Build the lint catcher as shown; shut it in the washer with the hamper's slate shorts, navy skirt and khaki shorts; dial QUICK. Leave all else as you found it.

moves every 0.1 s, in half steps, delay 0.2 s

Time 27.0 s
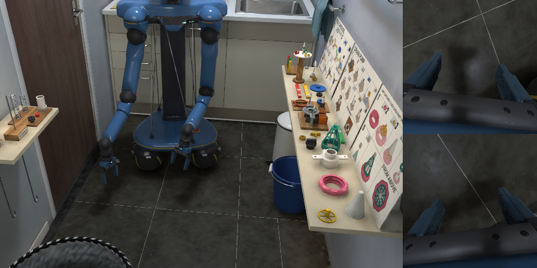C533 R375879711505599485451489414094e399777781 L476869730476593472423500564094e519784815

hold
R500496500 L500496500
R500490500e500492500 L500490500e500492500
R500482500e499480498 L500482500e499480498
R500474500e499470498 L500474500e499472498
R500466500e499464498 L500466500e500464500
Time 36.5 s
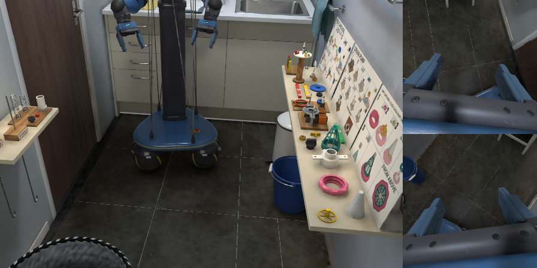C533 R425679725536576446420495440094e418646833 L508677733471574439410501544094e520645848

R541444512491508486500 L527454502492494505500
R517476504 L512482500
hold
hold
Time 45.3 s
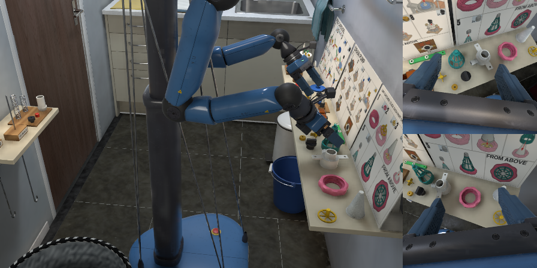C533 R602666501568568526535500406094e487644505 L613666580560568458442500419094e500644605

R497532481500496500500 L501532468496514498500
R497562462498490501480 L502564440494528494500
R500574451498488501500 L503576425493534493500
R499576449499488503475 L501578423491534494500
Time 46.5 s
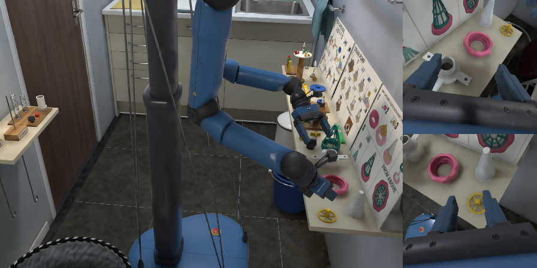C533 R600705476560570539554500416044e505648506 L613700547534556425409500458094e517648608

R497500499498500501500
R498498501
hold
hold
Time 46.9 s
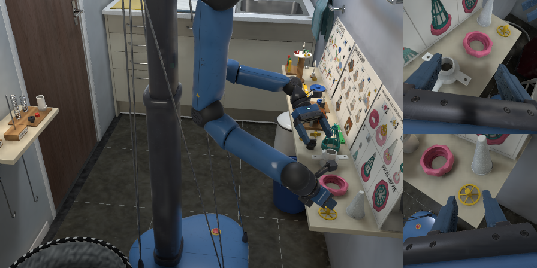C533 R600708474559570539555500417044e508648503 L613700547534556424409500459094e517648607

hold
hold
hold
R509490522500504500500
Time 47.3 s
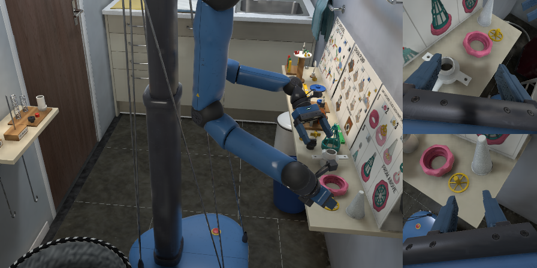C533 R600708474559571539555500417044e508648504 L613700547534556424409500459094e517648607

R519486545500510500500
R526498564500514500500
R528510567500514500500
R518508543501510497500
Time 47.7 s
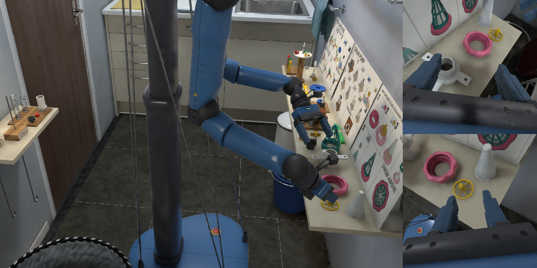C533 R603706481561571536551500414044e505648505 L613700547534556424409500459094e517648607

R507504515
R500500500500500500500
hold
R500500500
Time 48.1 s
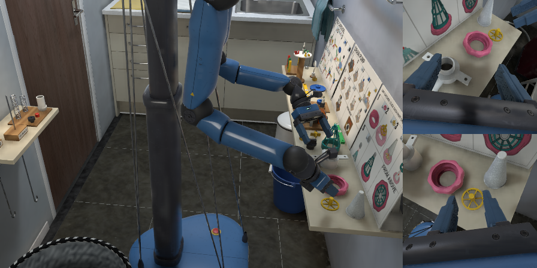C533 R606708488563570532546500411044e500647505 L613700547534556424409500459094e517648607

R503504501
R510524505
R518546510
R521550511
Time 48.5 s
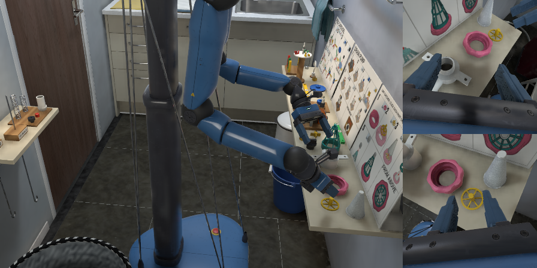C533 R607709488563571532546500411044e501647505 L613700547534556424409500459094e517648607

R520544509
R518540510
R517532508
R509518506
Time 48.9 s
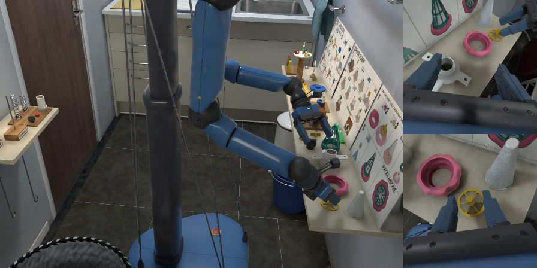C533 R611720491563571533546500411044e506648502 L613700547534556424409500459094e517648607

hold
hold
R499498498500500500460
R499500498500500500460
R500500500500500500460
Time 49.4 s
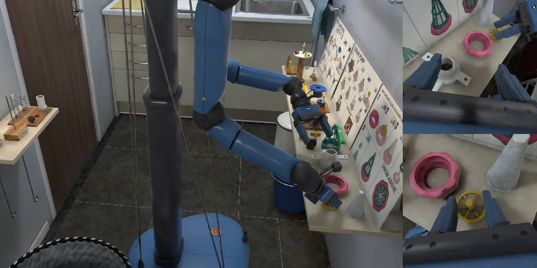C533 R613723492563571532546500411044e509648500 L613700547534556424409500459094e517648607

hold
R500498500500500500464
hold
R500500500
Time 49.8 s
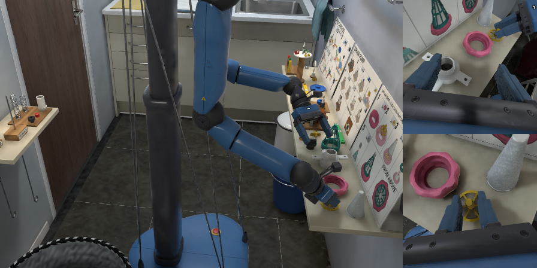C533 R613723492563571532546500411022e509648500 L613700547534556424409500459094e517648607

hold
R501496502
R502470506
R504448514
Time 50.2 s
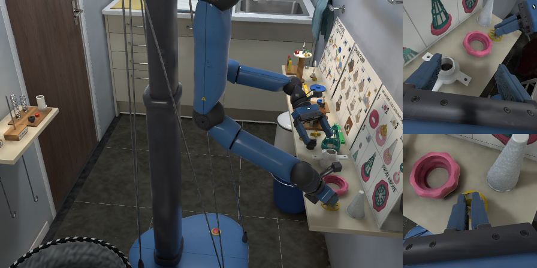C533 R613723492563571532546500411012e509648500 L613700547534556424409500459094e517648607

R510450531
R519462549
R527478568
R532494577
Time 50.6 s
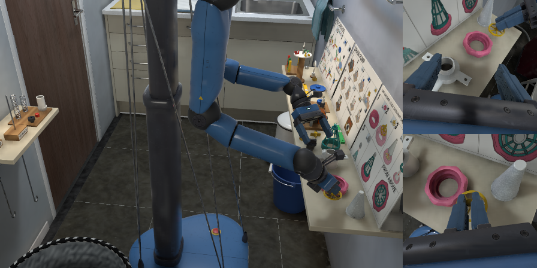C533 R614715495563571532546500411012e506648501 L613700547534556424409500459094e517648607

R528510567
R519520549
R510514527
hold
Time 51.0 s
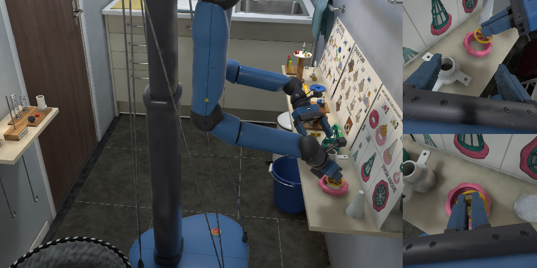C533 R621714512563571532546500411012e508648499 L613700547534556424409500459094e517648607

hold
R499500498
R499502498
R499506498
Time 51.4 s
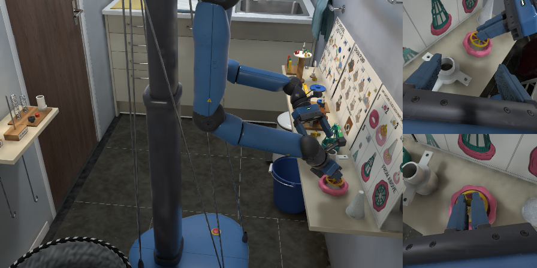C533 R622715514563571532546500411012e509648499 L613700547534556424409500459094e517648607

R501512497
R502520499
R500526500
R500520500
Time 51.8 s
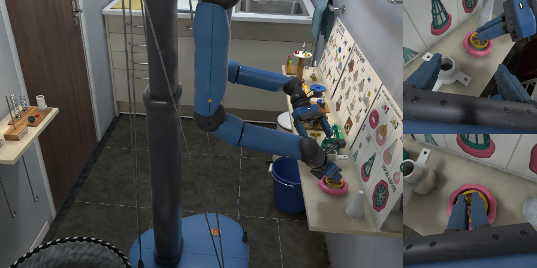C533 R622717513563571533546500411012e510648499 L613700547534556424409500459094e517648607

R500512500
R497516499
R497520499
R497522499
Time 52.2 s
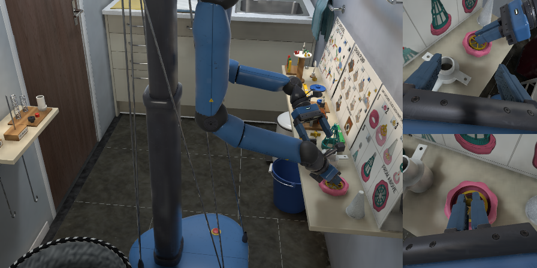C533 R622720513564570532546499411012e511648498 L613700547534556424409500459094e517648607

R497526499
R497528499
R497530499
hold
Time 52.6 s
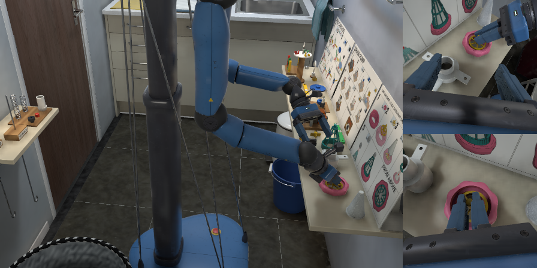C533 R622720514565569532546498411012e511648498 L612700547534556424409500459094e517648608

hold
R496524498
R496518498
R496512498
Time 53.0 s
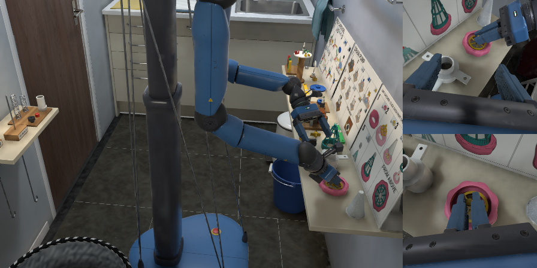C533 R622720514565569532546497411012e511648498 L612700547534556424409500459094e517648608

R496506498
hold
R497506499
hold
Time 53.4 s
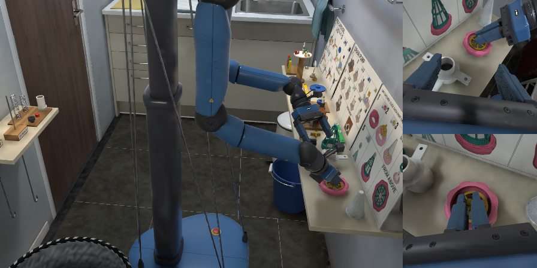C533 R622720513564570533546499411012e511648498 L613700547534556424409500459094e517648607

hold
R497502499503500501500
R498496501504500500500
R498492501504500500500
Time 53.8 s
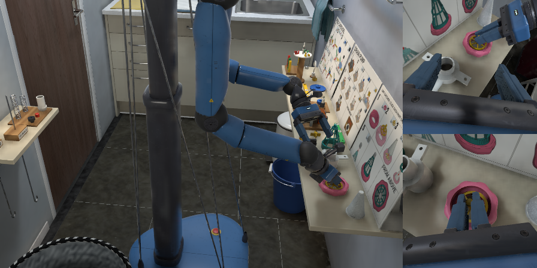C533 R622720513564570532546499411012e511648498 L613700547534556424409500459094e517648607

R499490503503500498500
R499494503503500498500
hold
R500498500
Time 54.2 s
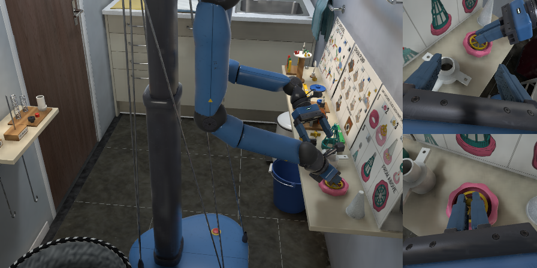C533 R622719514565568535546502411012e510648499 L613700547534556424409500459094e517648607

hold
hold
R500504500
R500506500
R500508500
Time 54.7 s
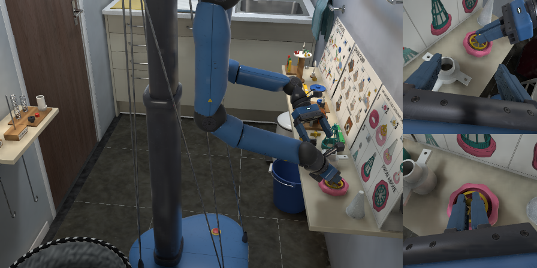C533 R622718514565568535546502411012e510648499 L613700547534556424409500459094e517648607

R500510500
R500510500
R500510500
R498510501
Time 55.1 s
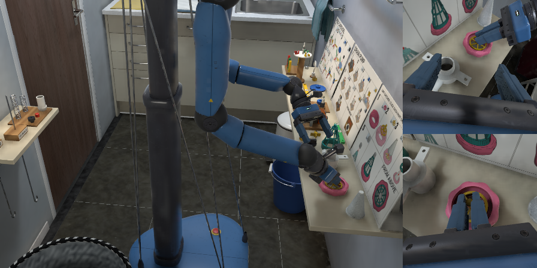C533 R622720514565568535546502411012e511648498 L613700547534556424409500459094e517648607

R498510501
R500508500
R498510501
hold
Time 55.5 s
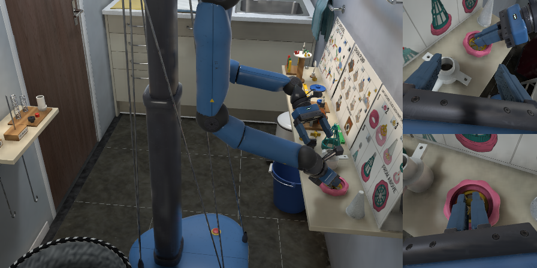C533 R622722514565568535546502411012e512648498 L613700547534556424409500459094e517648607

hold
R498504501
R498496501
R498490501
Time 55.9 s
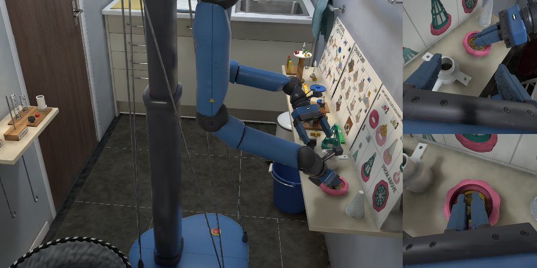C533 R622722514565567535546501411012e512648498 L613700547534556424409500459094e517648607

R500486500
R499490498
hold
R500498500
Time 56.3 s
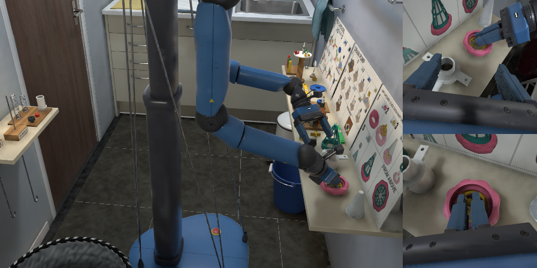C533 R622721514565568535546502411012e511648498 L613700547534556424409500459094e517648607

hold
hold
R500504500
R500508500
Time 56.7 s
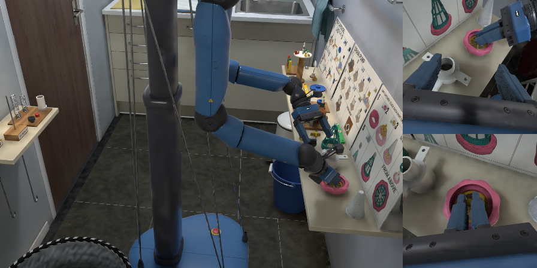C533 R622720514565568535546502411012e511648498 L613700547534556424409500459094e517648607

R500508500
R500508500500500500515
hold
hold
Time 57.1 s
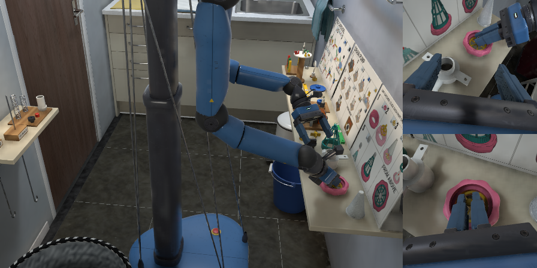C533 R622722514565568535546502411012e511648498 L613700547534556424409500459094e517648607

hold
hold
hold
hold
hold
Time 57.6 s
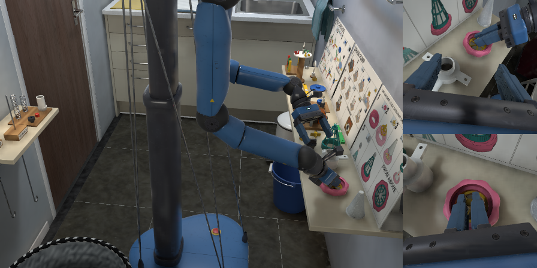C533 R622722514565568535546502411012e512648498 L613700547534556424409500459094e517648607

R497496499
R490474495
R481452488500500500503
R481442477
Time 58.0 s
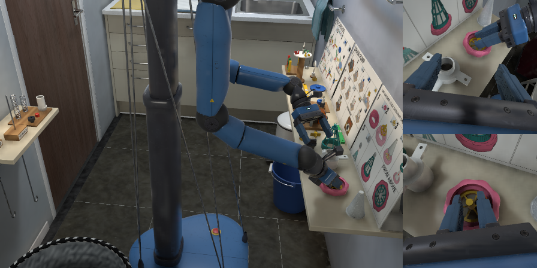C533 R622722514565568535546502411027e511648498 L613700547534556424409500459094e517648607

R485442465498502501516
R496446446498504501500
R505450426497504502525
R511452413497504502500
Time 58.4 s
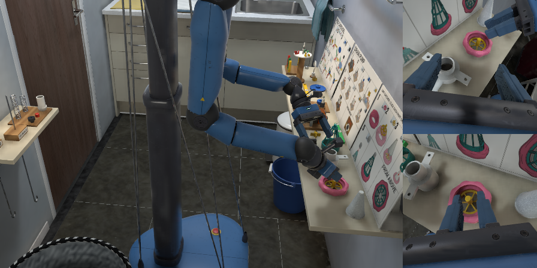C533 R618710509565568534546501411032e504648500 L613700547534556424409500459094e517648607

R516456409498504504508
R530478413498504504500
R538500422
R527504452
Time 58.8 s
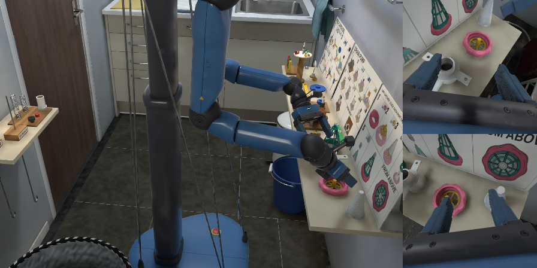C533 R619699491564570531543501410064e508648501 L613700547534556424409500459094e517648607

R511500484
hold
hold
hold
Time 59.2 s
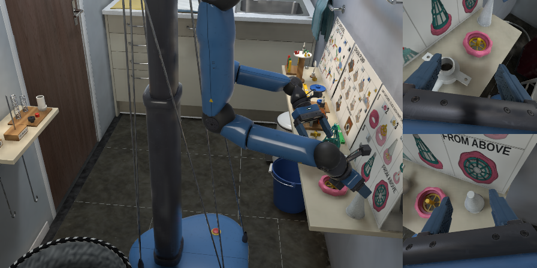C533 R625700480564571530542501409064e516648497 L613700547534556425409500459094e517648607

hold
R511526503
R520550506
R521552511
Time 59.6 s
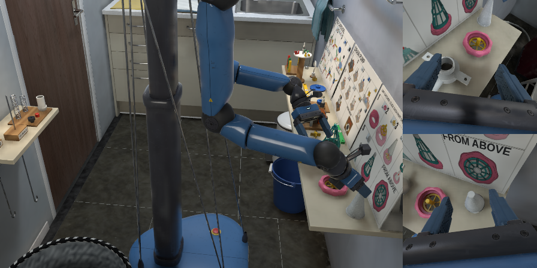C533 R625699480564571530542500409064e516648497 L613700547534556424409500459094e517648607

R520544509
R517538508
R517530508
R509518504
